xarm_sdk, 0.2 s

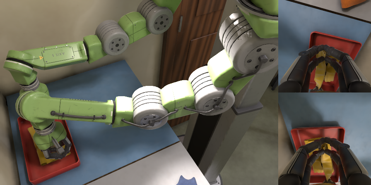R 635 -98 67, 0 0 -100, -99 -16 0, 0, tips 18 -4 147, 18 5 148, -18 6 147, -18 -8 147. L 592 91 68, -1 0 -100, 93 36 0, 0, tips 19 3 147, 18 -6 148, -18 -7 147, -18 7 147. Base. Camera 443 539 820, -19 -63 -75, -96 28 1
right.set_servo_cartesian([635.4, -97.7, 67.4, 179.9, 0.2, -80.7])
right.set_gripper_position(0)
right.move_thumb(18.0, -4.1, 146.7)
right.move_index(18.4, 5.0, 148.0)
right.move_middle(-18.4, 5.9, 147.0)
right.move_ring(-18.4, -7.8, 147.1)
left.set_servo_cartesian([591.5, 90.5, 67.9, -179.7, -0.4, 111.3])
left.set_gripper_position(0)
left.move_thumb(18.7, 2.6, 146.8)
left.move_index(18.4, -6.5, 147.8)
left.move_middle(-18.4, -7.2, 146.8)
left.move_ring(-18.4, 7.0, 146.9)
base.move(0.0, 0.0, 0.0)

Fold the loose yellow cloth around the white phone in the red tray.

right.set_servo_cartesian([639.6, -97.3, 68.1, 180.0, 0.3, -80.7])
right.move_thumb(18.1, 23.6, 128.5)
right.move_index(18.4, -36.4, 117.3)
right.move_middle(-18.4, -32.5, 119.5)
right.move_ring(-18.4, 31.9, 119.4)
left.set_servo_cartesian([598.4, 97.0, 68.9, -179.9, -0.3, 101.5])
left.move_thumb(18.7, -25.1, 128.5)
left.move_index(18.4, 33.6, 118.8)
left.move_middle(-18.4, 31.4, 120.2)
left.move_ring(-18.4, -31.8, 119.9)
